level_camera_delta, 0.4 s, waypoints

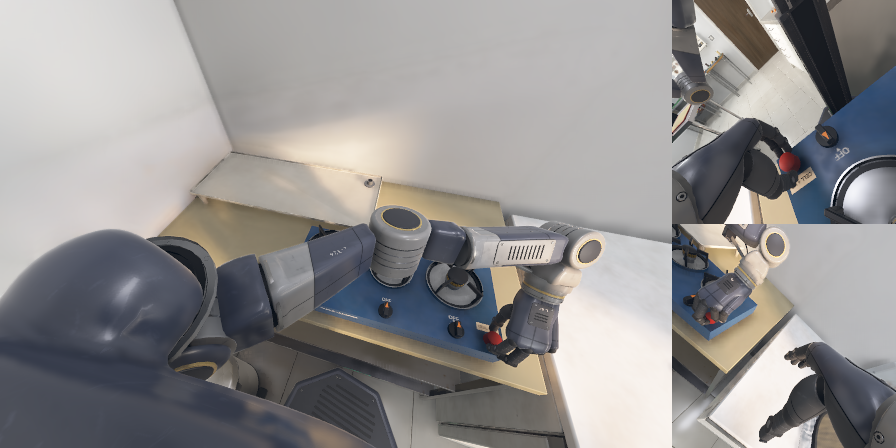R 529 387 -35, 0 100 0, 14 0 99, 96, tips 15 -12 123, 21 106 124, 4 106 125, -13 107 122, -28 104 102. L 340 525 121, 0 100 0, 35 0 94, 26, tips 16 -26 124, 24 -67 126, 6 -67 125, -10 -43 56, -22 -42 51. Base. Head 28 50. Camera 611, 0 77 64, 100 0 0

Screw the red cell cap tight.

R499499501500500500500 L500500500500500500508t499504500i500496500m500496500r500502507l500502505 E499500
